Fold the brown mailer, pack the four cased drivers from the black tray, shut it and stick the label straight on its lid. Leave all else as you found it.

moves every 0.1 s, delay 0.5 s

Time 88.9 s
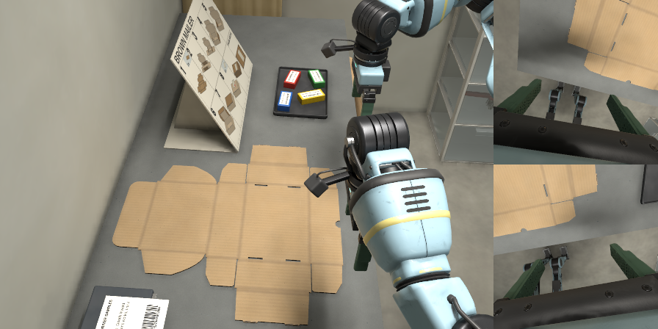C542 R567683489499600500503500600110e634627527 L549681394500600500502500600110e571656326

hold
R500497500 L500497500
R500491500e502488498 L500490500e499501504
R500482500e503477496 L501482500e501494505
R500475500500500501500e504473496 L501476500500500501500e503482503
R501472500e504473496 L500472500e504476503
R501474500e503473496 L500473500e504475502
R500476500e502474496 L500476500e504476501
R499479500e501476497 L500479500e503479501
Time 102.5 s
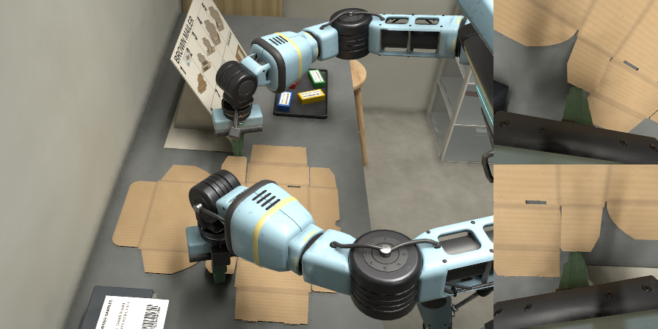C542 R499721497500600505402501482000e565660533 L491722404500600495598501519000e552659360

R498501475 L502501524
R498505477 L502506523
R498509479 L502509522
R498513481 L501513519
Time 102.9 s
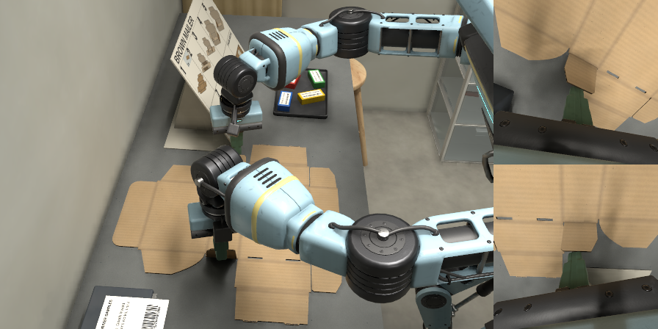C542 R498714488500600504402501482000e563657528 L492716413500600496598501518000e551656366

R499516484 L501516516
R500518489 L501518511e501506513
R500519493 L500519507e502506509
R500517497 L500517503
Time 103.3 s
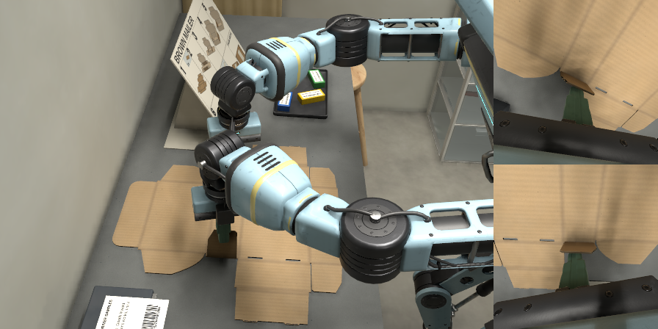C542 R497715477500600504402501482000e560658517 L493717425500600496598501518000e550657376

R500515499 L500515502
R499510500e501502498 L500511500
Re500498500
R500493503 L500493497
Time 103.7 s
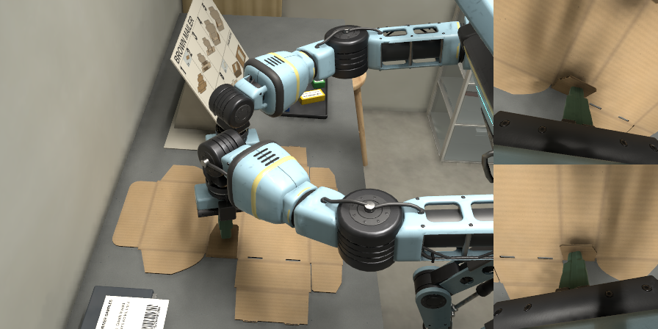C542 R497721471501600504402501482000e560661513 L493722431500600497598501518000e550660382

R500480506500500500500 L500480494
R500467510 L498467489
R502463515 L499463485
R502464519 L499464481e498479480
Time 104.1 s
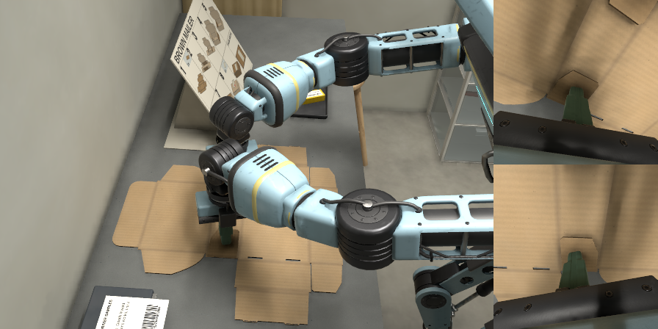C542 R497727470500600504402501481000e560663511 L493728432500600497598501518000e551662384

R502469521500502500500 L501469478
R509481518500511500500 L515481475
R517493514500520500500 L531493473
R523499512500527500500 L543501471
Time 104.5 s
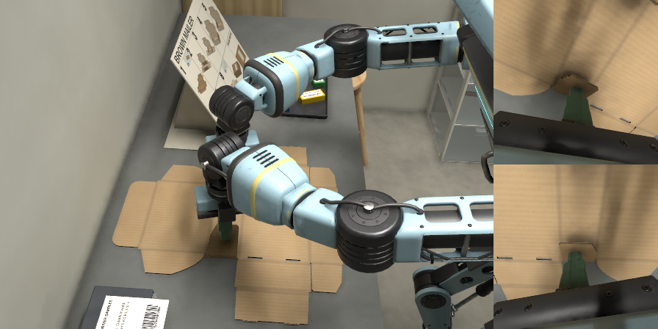C542 R497719472500600504402501481000e560659515 L493721429500600497598501518000e550659380

R526500513500531501500e511501531 L550506470e516503445
R534504516500525501500e515502537 L554511470e520504447
R544507519500515500500e520505542 L554513470e522506452
R552511521500507499500e525508544 L554518472e524509457
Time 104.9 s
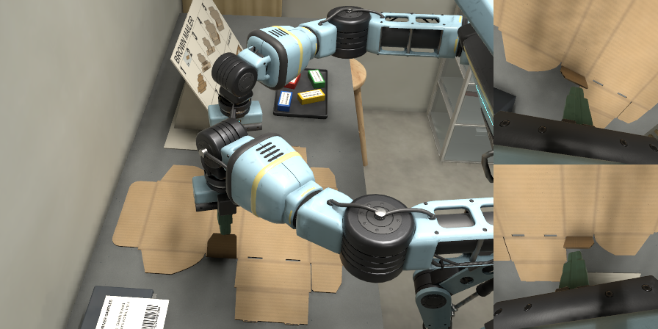C542 R500706481500600504400500492000e562654527 L497708419500600497598501518000e551652362

R555513521e528508542 L552522475e524510463
R556517519e530508539 L544529482
R555522516 L534536491
R545529510 L520534499
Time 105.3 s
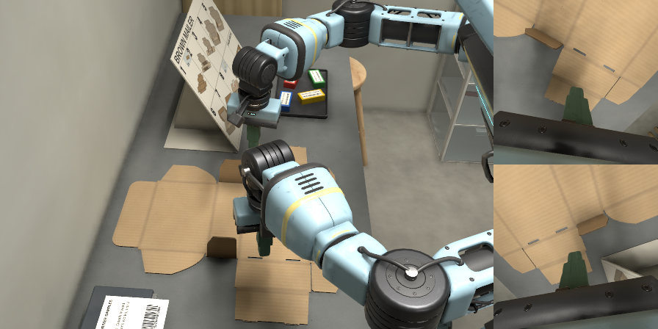C542 R510706486499600504404498527000e566654538 L515710407499600497598502518000e556653344

R533536504 L509527502
R519534499 L502516502
R509526497
R503515495 L500501502
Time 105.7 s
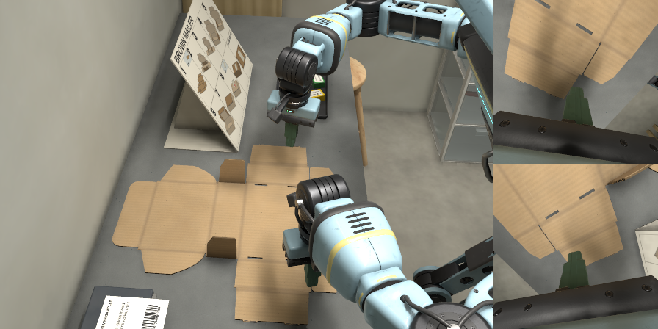C542 R533712495499600504406498533000e578658556 L536719397499600497598502518000e566658328

R500506495 L500501505
R499501494 L500501507
R499501493 L500501506
L500501504
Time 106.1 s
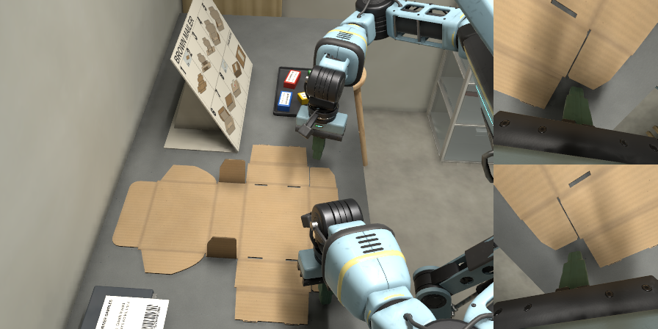C542 R547725497500600504406498533000e586664562 L542730397500600497598501518000e568664327

hold
R499501496
hold
L500500504
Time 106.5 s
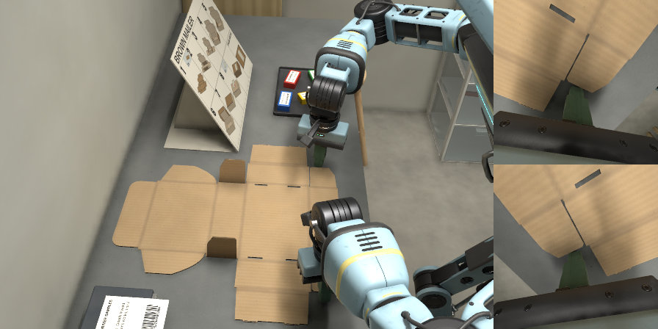C542 R548729496500600504406498533000e585666561 L542730398500600497598501518000e567664329

R499496496 L500496505
R498491496 L500491506
R498484494 L500484507
R498481491 L501481509
R498480487e493490496 L501480512
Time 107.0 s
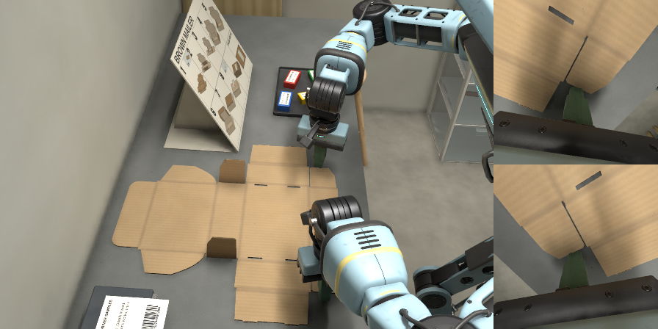C542 R548729495500600505406498533000e584667560 L542730399500600496598501518000e566664329

R498480484e491490493 L501480515
R498482480e489493490 L501482520
R497486477e487496487 L502486523
R497491475e486498484 L502491525e488495519
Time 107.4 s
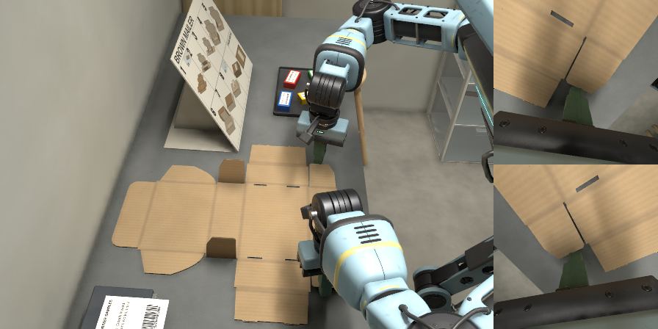C542 R548724495500600506406498533000e584665560 L542726400500600495598501519000e566663329

R497495474 L502495526
R498498475499500500500 L501497525
R499501475 L502500524
R498505477 L502505523
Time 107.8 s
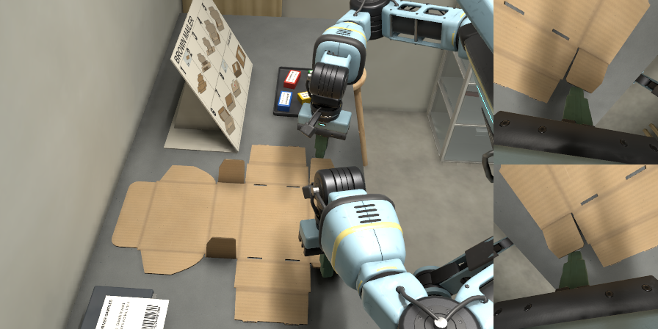C542 R547716489500600505406498533000e580661557 L542717405500600496598501518000e563659333

R498508478 L501508522
R499512481 L501512519
R499516484 L501515516
R499518488 L501518512
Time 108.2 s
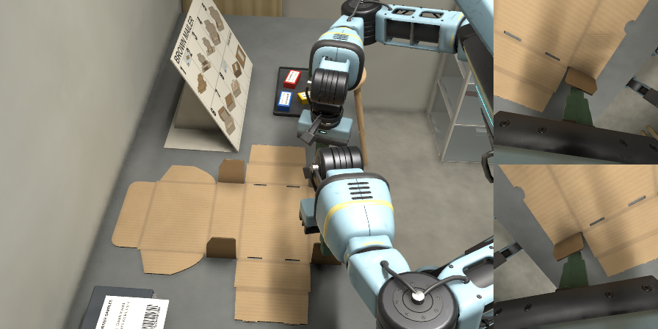C542 R547714478500600504406499533000e574661550 L543715416500600497598501518000e558658341

R499518492 L500519508
R500517496 L500517505
R500515498 L500515502
R500512500e500502499 L501511500
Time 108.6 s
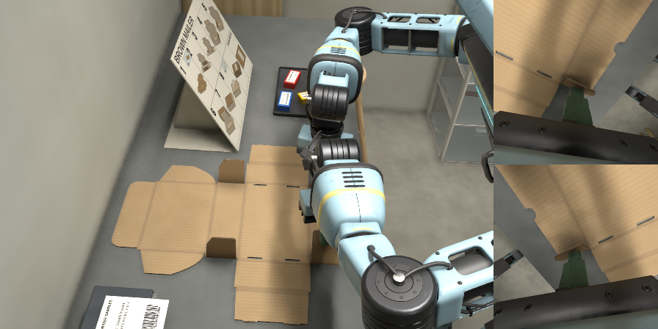C542 R546718469500600504406499533000e570663542 L543719425500600497598501518000e555661350

R500507501 L500507500
R500496502 L500495498e499494499
R500483505 L500483496e499487496
R500470510 L499470491
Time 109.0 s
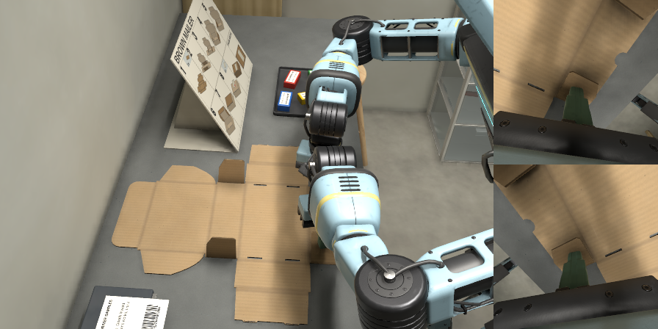C542 R546725466500600504406499533000e569668538 L543727428500600497598501518000e555665354

R501463514 L499463485
R501464518 L499464480
R500466520500501500540 L498467479499500500540
R491478509500512500540 L498479485499500500540
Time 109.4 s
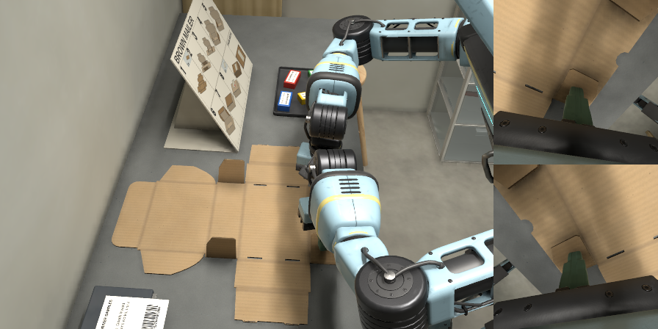C542 R546725467501600504406499533000e569668538 L544727428500600497598501518000e555665354

R479490492499525500540 L499492494500500500540
R470499480498535501540 L500499499500500499540
R467502477499541501540e486501473 L500500500500500500540
R468507479499543501540e487502472 L500500500500500500535
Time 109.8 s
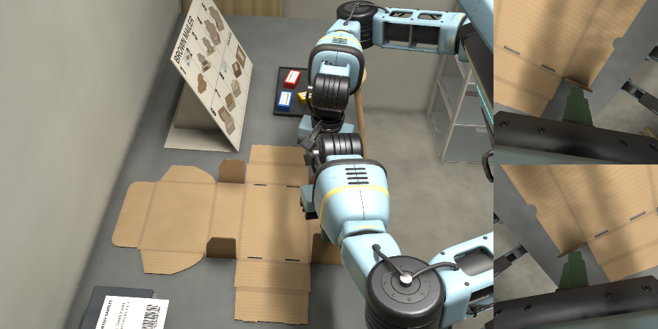C542 R546710473500600503406499533000e570660544 L543712421499600497598501518000e556658348

R471513481500543501533e490506474
R474521484500542501500e493511476 L501504500501508500500
R477526486500542501500e495514478 L504510499502518500500
R481532489500533501500 L505515499503518499500
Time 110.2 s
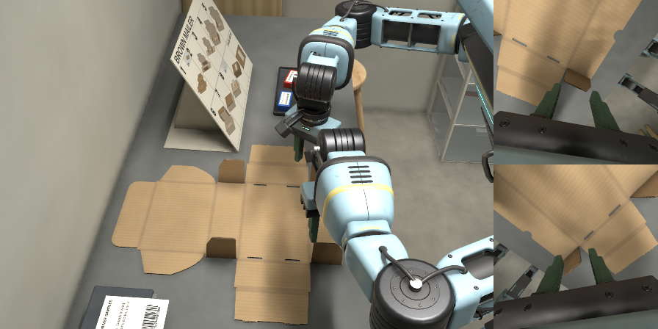C542 R535706468501600501432500573057e567658538 L543708418500600497598501518064e556655344

R487538492500520501500 L504519499502514499500
R494537496500509501500 L501521500501508500500
R498530499 L499520500e501506500
R500518501 L499513500
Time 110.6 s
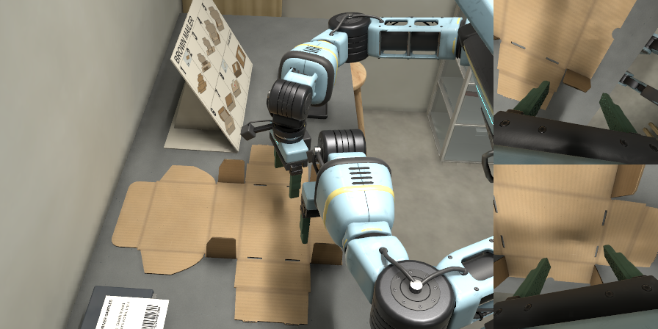C542 R525713462501600500480500598090e564661530 L543709418499600498599501510084e557655344

hold
hold
hold
hold
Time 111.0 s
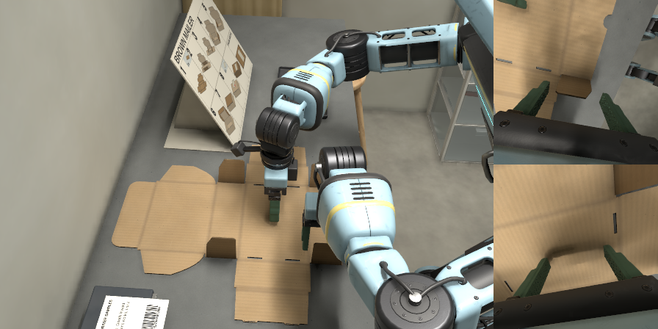C542 R520727459501600500508500600090e563668523 L544717418500600500600500493084e558660342

hold
hold
L498500500
hold
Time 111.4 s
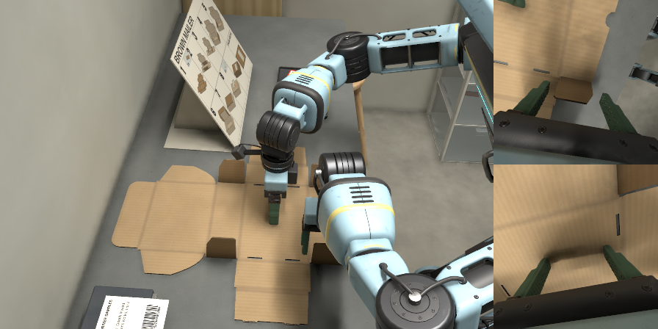C542 R520728459500600500508500600089e564670523 L545719418500600500600500493084e558660342

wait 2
L493500501
L486499501
L481493501
L480487501
L476486502
L472489502
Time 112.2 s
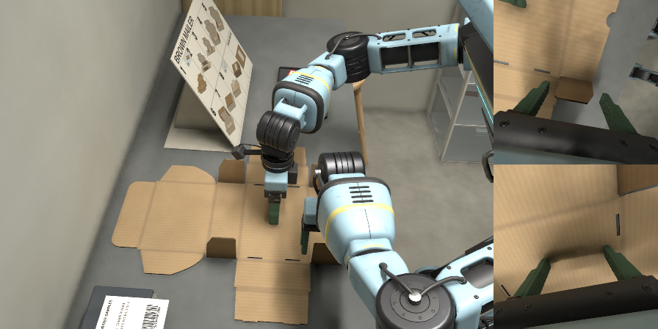C542 R520728459500600500508500600089e564670523 L544719418500600500600500493084e558660342

L468494502
L466499502
L467506502
L469511501
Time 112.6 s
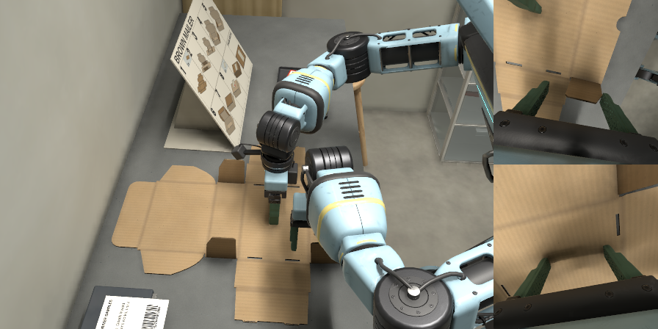C542 R520728459499600500508500600089e564670523 L538716418501600500600499492086e557659344

L473514501
L478516501e497502509
L484515501
L489511500
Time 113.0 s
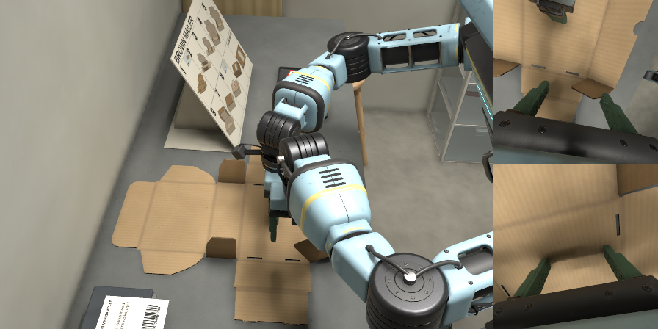C542 R520728459499600500508500600089e564670523 L527711419502600500600498492085e555656348

L493500500
L494488500
L488483500
L480486501500500501512
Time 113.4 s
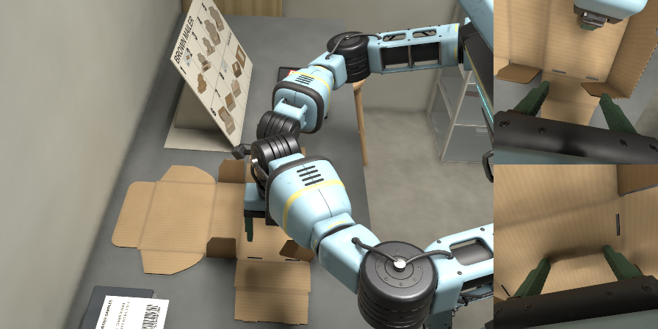C542 R520728459499600500508500600089e564670523 L516713420502600500600498493084e553656353

L469495503
L461504504500500501525
L464514503
L473520502
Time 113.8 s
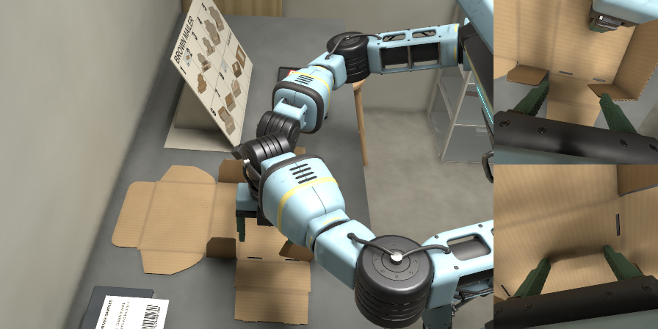C542 R520728459500600500508500600089e564670523 L513711420501600500600499493084e553655355

L485525501
L497526500
L508517499e502505491
L516504499500500499500
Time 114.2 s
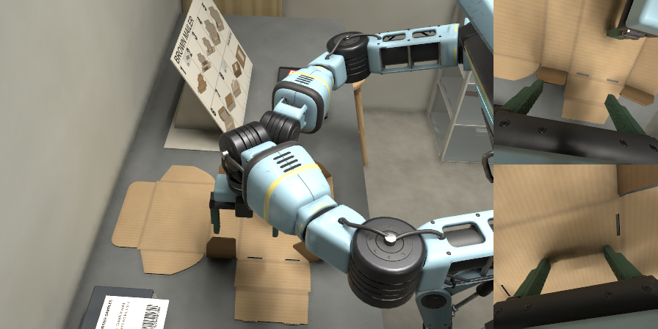C542 R520728459500600500508500600089e564670523 L501708421500600500600500493110e551654363

L519489498500500495500
L523482498500500490500
L528483498499500487500
L532487498499501486500
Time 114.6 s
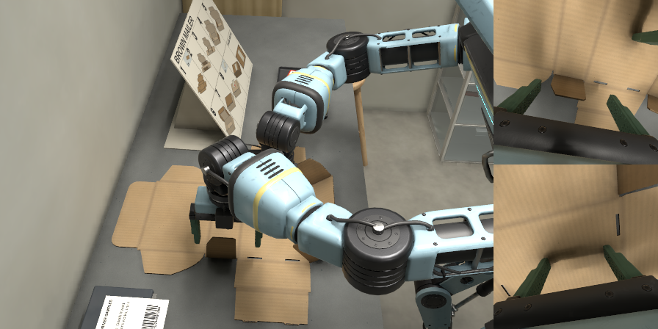C542 R520728459500600500508500600089e564670523 L495718421500600500600500493110e550658369

L534494498499501487500
L534501497499500488500
L530507498499500490500
L526512497499500491500e502506493
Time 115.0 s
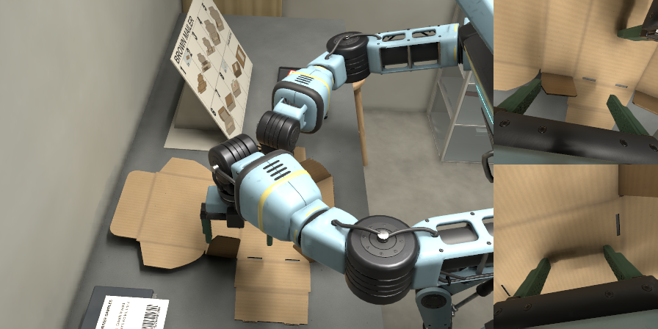C542 R520728459500600499508501600089e564670523 L501714421505600500600495493110e551656364

L525516497
L522518497499500497500
L514519498500500502500
L504517498500500506500
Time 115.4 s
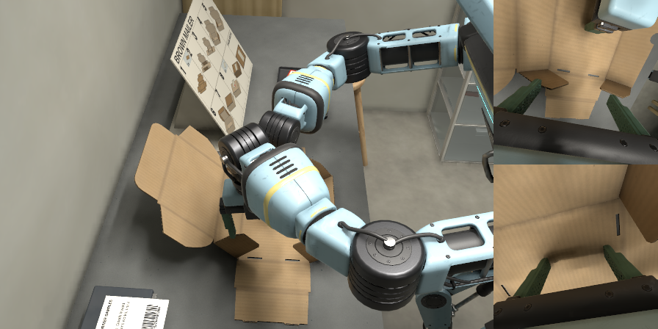C542 R520728459500600500508501600089e564670523 L514708420518598499598482493110e551655360

L493513499500500507500
L484509500500500507500
L481510500500500507500
L483512501500500507493
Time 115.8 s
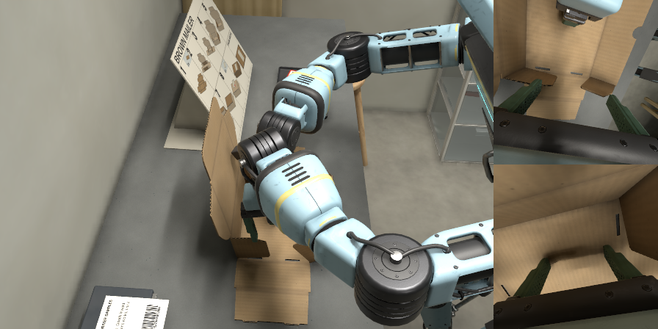C542 R520728459499600500508501600089e564670523 L524710420520598499598480493109e553657355

L490515500500500504500
L496517500500500501474
L500519499
L500518499499500500472
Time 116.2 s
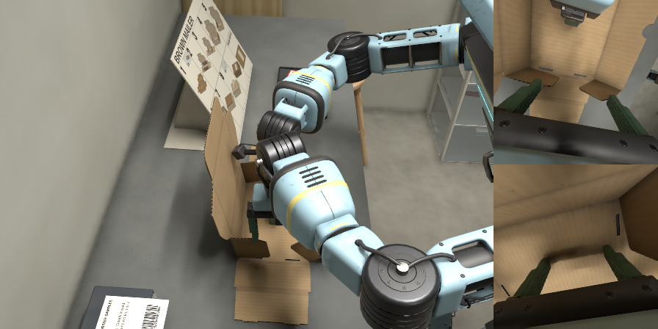C542 R520728459499600500508501600089e564670523 L522711420507600500599493493110e554657352

L500518499
L500516499499500499481
hold
L500511499500500499500
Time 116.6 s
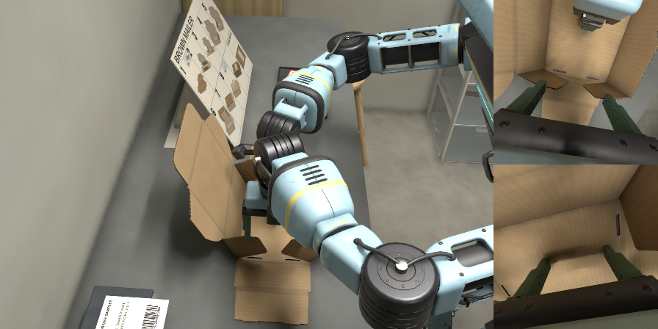C542 R520728459499600500508501600089e564670523 L517711420500600501600500493088e554657352

hold
hold
hold
L500509499499500499509
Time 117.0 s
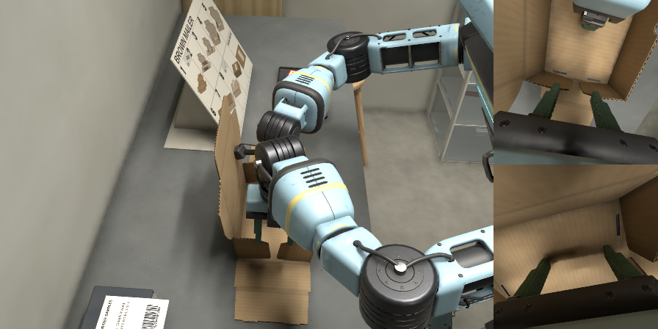C542 R520728459499600500508501600089e564670523 L517714420499600500600501493045e554658352

L500507499
L500506499
L500508499
hold
hold
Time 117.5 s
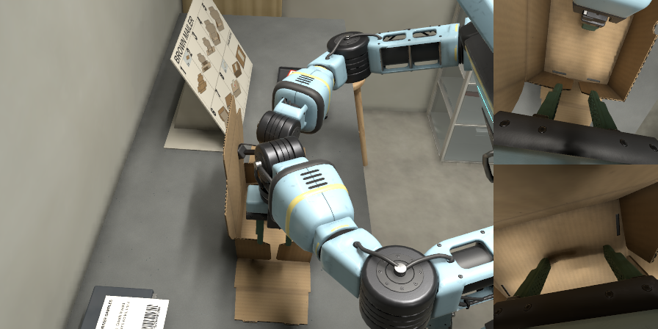C542 R520728459499600500508501600089e564670523 L517714420499600501600501493044e554658352

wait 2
L501510499
L501512499500500499485
L501514499
L501514499500500499480
L501512499
L500509499
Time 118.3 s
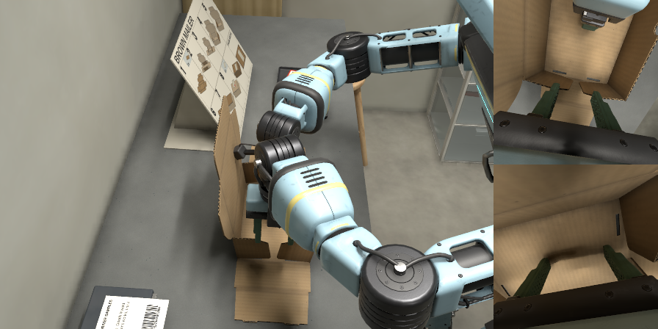C542 R520728459499600500508501600089e564670523 L517713420499600500600501493053e554657352

hold
L500508499
L500507499
L500505499499500499507
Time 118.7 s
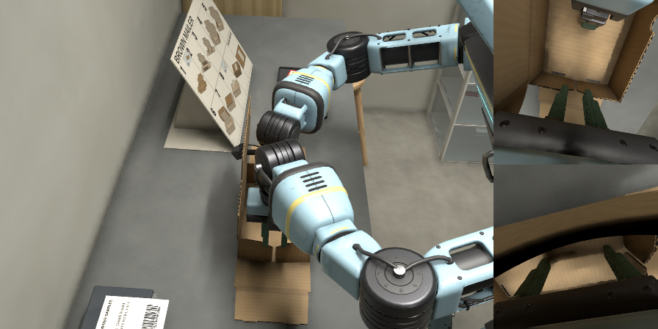C542 R520728459499600500508500600089e564670523 L518715420499600501600501493025e554659352

L500504499
L500505499
hold
hold
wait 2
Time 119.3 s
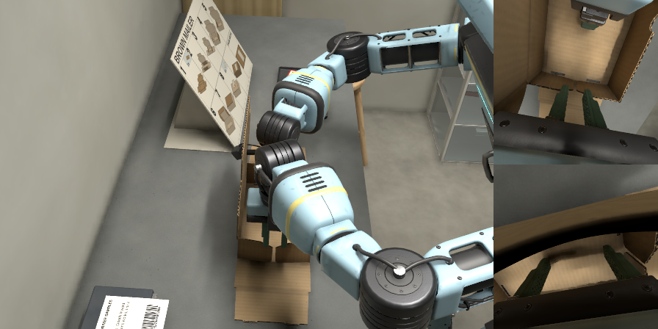C542 R520728459500600500508500600089e564670523 L518715420500600500600500493028e554659352

R500491501
R500473503501500499460
R499452504500500500460e496474507
R501445510500499500460e497470512
R503459530500496500460e505478527 Le500499500
R507481551501493499460e514490543
R508497563501492499460e521497550 L500506500
